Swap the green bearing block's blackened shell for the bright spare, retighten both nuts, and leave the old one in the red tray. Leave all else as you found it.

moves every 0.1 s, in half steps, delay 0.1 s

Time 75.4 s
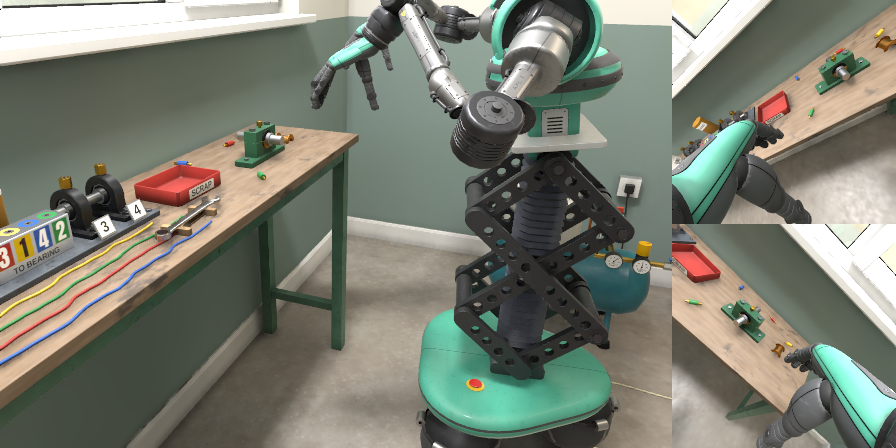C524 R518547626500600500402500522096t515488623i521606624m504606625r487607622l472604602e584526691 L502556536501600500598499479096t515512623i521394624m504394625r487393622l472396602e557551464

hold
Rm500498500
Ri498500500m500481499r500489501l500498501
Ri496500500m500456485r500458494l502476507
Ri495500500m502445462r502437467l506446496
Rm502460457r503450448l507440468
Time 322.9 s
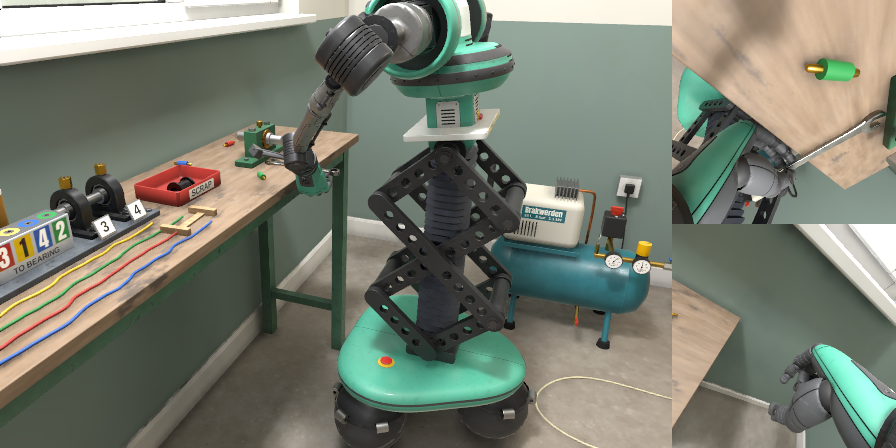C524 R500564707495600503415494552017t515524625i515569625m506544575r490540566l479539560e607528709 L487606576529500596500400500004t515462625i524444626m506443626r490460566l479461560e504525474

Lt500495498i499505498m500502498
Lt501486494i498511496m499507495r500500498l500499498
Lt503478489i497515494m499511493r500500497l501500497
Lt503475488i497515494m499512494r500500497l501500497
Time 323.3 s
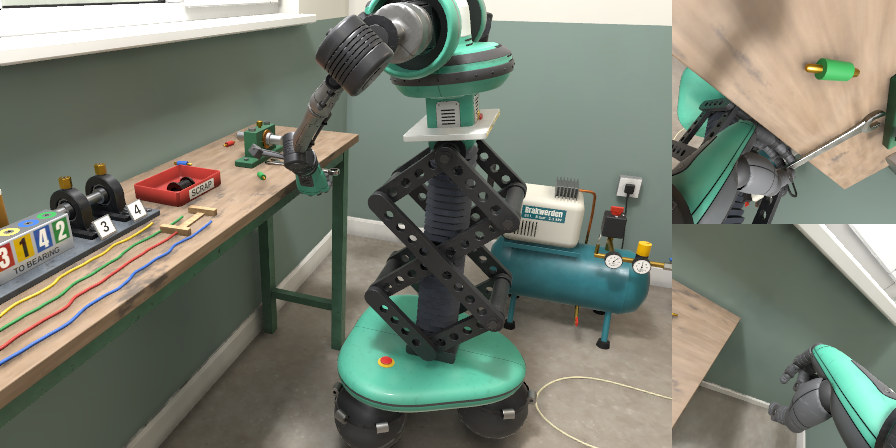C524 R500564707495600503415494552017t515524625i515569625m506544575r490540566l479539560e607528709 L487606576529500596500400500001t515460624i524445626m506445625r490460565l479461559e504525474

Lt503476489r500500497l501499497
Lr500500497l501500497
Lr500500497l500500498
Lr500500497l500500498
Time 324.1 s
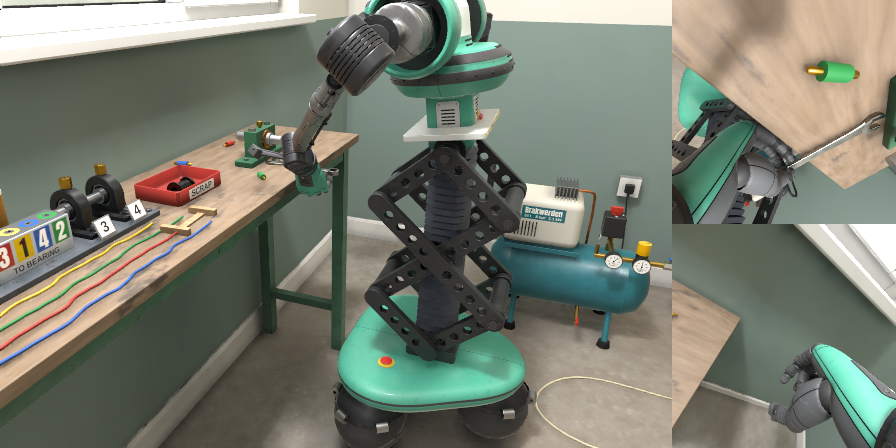C524 R500564707495600503415494552017t515524625i515569625m506544575r490540566l479539560e607528709 L487606575529500596500400500000t515460624i525445626m506445625r490460558l479460553e505524474

L495492488r500499499l500499499
L495492488
L497488489
L498484492m499510495r499499499l500499499
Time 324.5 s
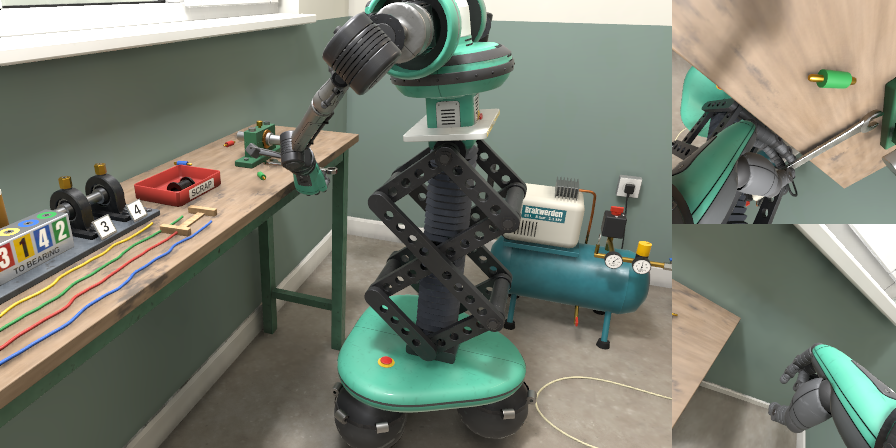C524 R500564707495600503415494552017t515524625i515569625m506544575r490540566l479539560e607528709 L486604573529500596500400500000t516460624i525445626m506446625r490458557l478459552e507524473

L498482492
L498482495
L498484495
L498486495e507494495
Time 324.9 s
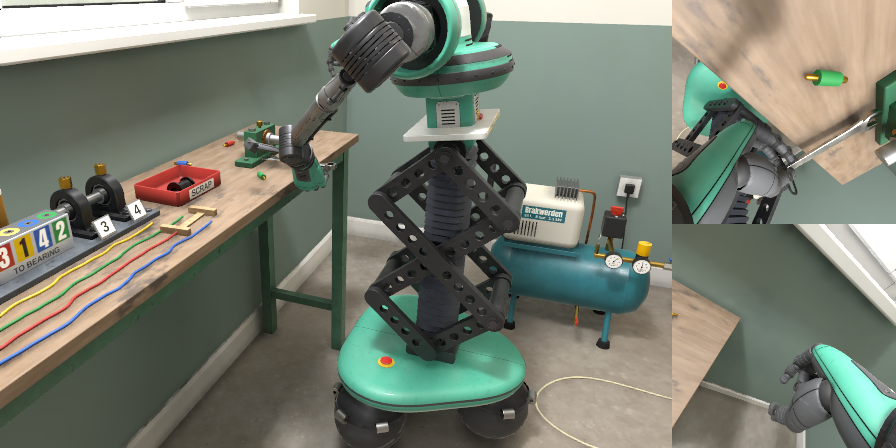C524 R500564707495600503415494552017t515524625i515569625m506544575r490540566l479539560e607528709 L485601571529500596500400500000t516460624i525445626m505446625r490458556l478458551e511523471

L499490497502500501500e504494497
Le500496500
hold
hold
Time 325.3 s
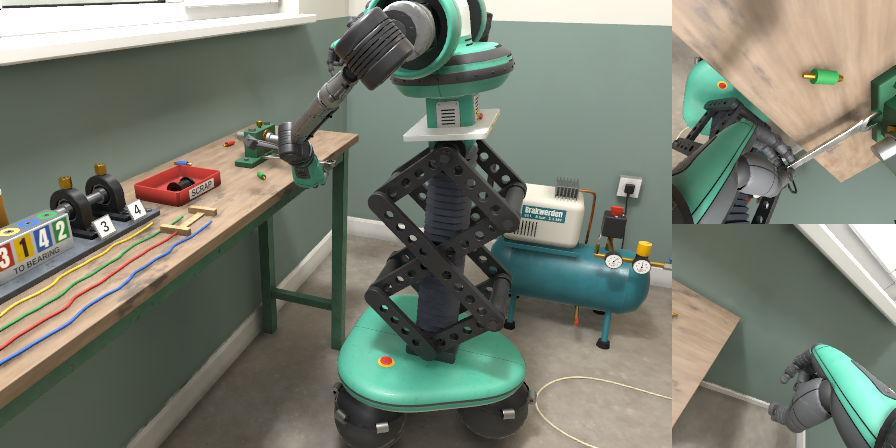C524 R500564707495600503415494552017t515524625i515569625m506544575r490540566l479539560e607528709 L485599571529500596500400500000t516460624i525445626m505446624r490458556l478458551e512522471

hold
L497494496
L495490493
L491480488
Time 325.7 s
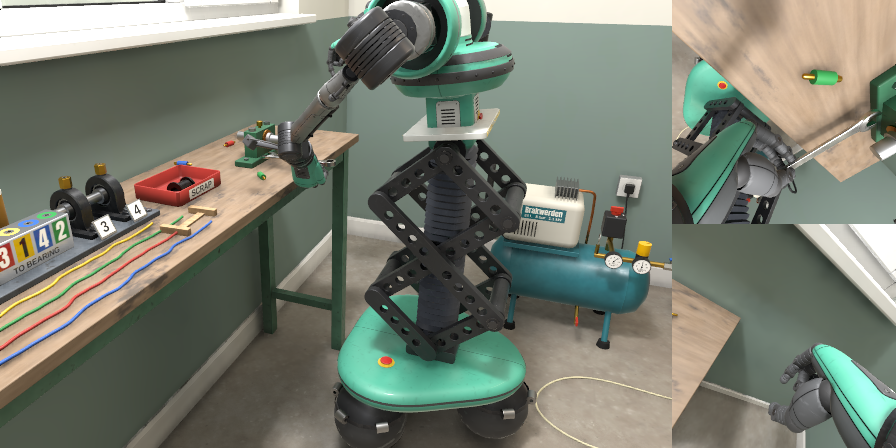C524 R500564707495600503415494552017t515524625i515569625m506544575r490540566l479539560e607527709 L485599570529500596500400500000t516460624i525445626m505446624r490458556l478458551e512521471

L488472484
L484466480499502502500t501476489i495516493r500499499
L480466478498502503500
L471470474493504505500
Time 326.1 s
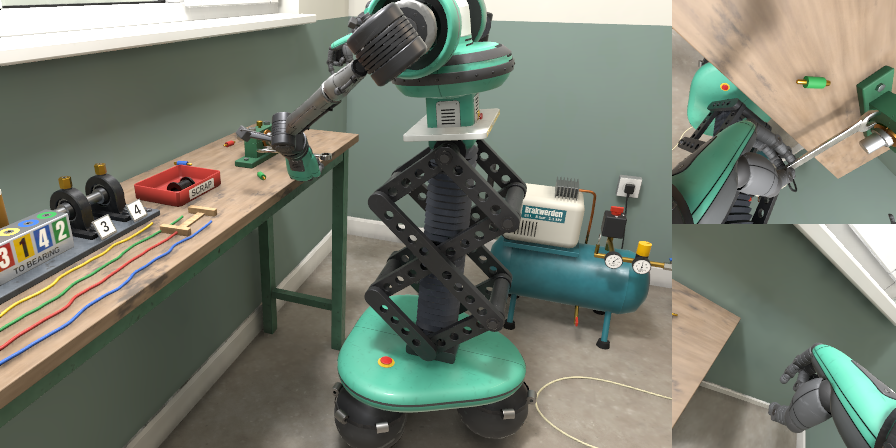C524 R500564707495600503415494552017t515524625i515569625m506544575r490540566l479539560e607527709 L482593567529501596501400501000t515460624i524445626m505446624r490457556l478458551e517520470

L462474474486508508500
L452480471479510513500
L447484468474512518500
L445486467471514518500
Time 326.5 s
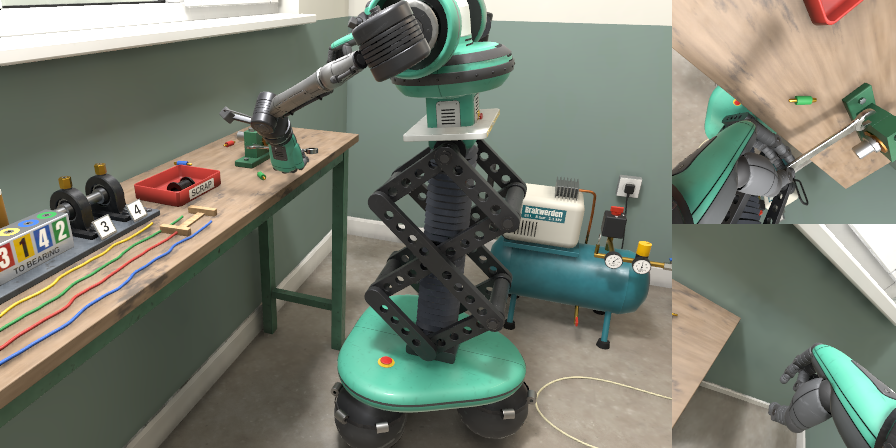C524 R500564707495600503415494552017t515524625i515569625m506544575r490540566l479539560e607527709 L473589560534515593508401513000t515460624i523445626m505446624r490457556l478458551e518519469

L444486469470514520500
L447488468472514521500
L451488468471514523500t501476489m501508496
L457490467471516527500
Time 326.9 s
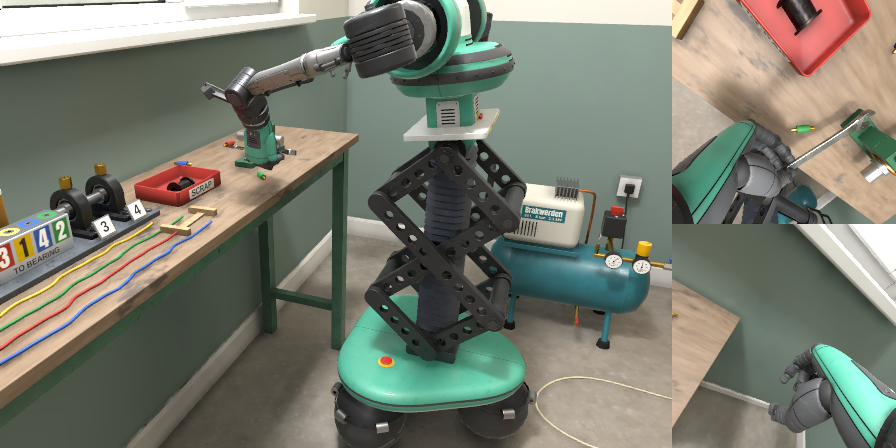C524 R500564707495600503415494552017t515524625i515569625m506544575r490540566l479539560e607527709 L460587552540542581527410534000t515460624i523445626m505446624r490457556l478458551e513518471

L463490468472520530500
L469492465472522534500
L474494465472522537500
L477494464474522538500
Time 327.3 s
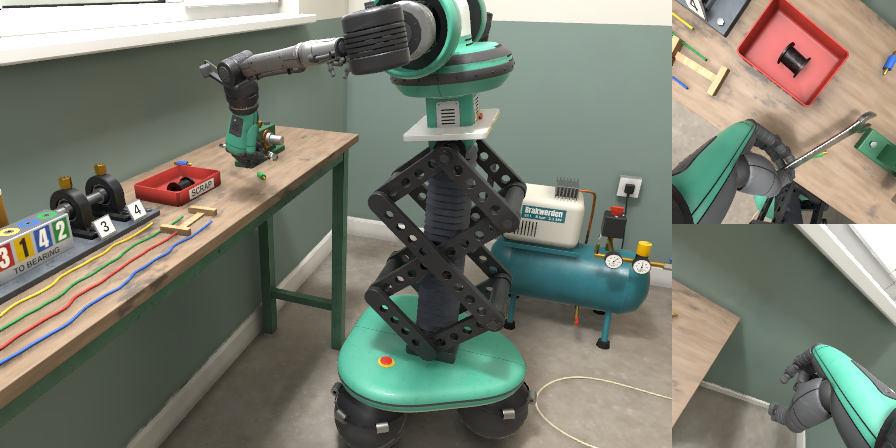C524 R500564707495600503415494552017t515524625i515569625m506544575r490540566l479539560e607527709 L454587545539564566549425544000t515460624i523445626m507446624r490457556l478458551e513518471

L478494465474522538500e522502494
L478496465471522539500
L478496465471522539500
L478496465474522538500
